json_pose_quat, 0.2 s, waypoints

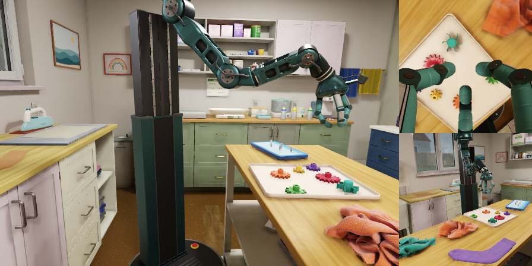R 596 229 244, 28 2 -96, -39 -91 -13, 32, tips 0 -24 152, 21 12 152, -21 12 152. Base. Camera 899 -632 351, -75 64 -19, 65 76 2
{"arm": {"position": [0.596, 0.229, 0.244], "rotation": [0.038, -0.969, 0.205, -0.134], "gripper": 0.032, "thumb": [0.000, -0.024, 0.152], "index": [0.021, 0.012, 0.152], "middle": [-0.021, 0.012, 0.152]}, "base": [0.000, 0.000, 0.000]}

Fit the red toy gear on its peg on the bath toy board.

{"arm": {"position": [0.581, 0.276, 0.246], "rotation": [0.046, -0.975, 0.171, -0.135], "index": [0.021, 0.013, 0.152], "middle": [-0.021, 0.013, 0.152]}}
